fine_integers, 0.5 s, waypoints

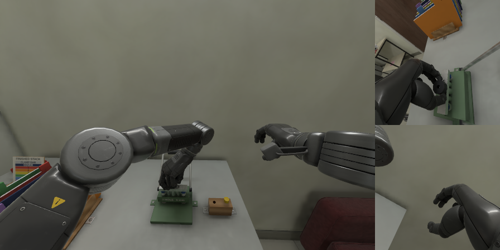R 542 -233 273, 56 -2 -83, 83 -2 56, 42, tips 15 18 124, 24 76 125, 6 75 125, -10 40 66, -21 39 60. L 553 65 112, -1 2 -100, 47 -88 -2, 30, tips 15 -25 125, 23 -70 126, 6 -70 126, -10 -40 66, -22 -39 59. Base. Camera 187 0 488, 93 2 -36, 2 -100 -1
54200,-23345,27346,19085,18481,5562,4208,1473,1835,12413,2382,7553,12519,647,7533,12507,-996,4010,6623,-2110,3867,5998,55310,6468,11208,-30287,-7640,118,3008,1537,-2481,12465,2343,-7007,12605,596,-6973,12565,-1005,-4010,6599,-2164,-3900,5905,0,0,0

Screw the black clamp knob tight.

54158,-23349,27319,19084,18490,5565,4227,1482,1816,12414,2380,7559,12517,643,7581,12502,-1000,4017,6620,-2085,3858,6004,55243,6485,11300,-31005,-4139,175,781,2081,-6864,10361,2109,-4513,11653,500,-4769,11547,-1005,-4010,6299,-2064,-4000,5705,5,4,0
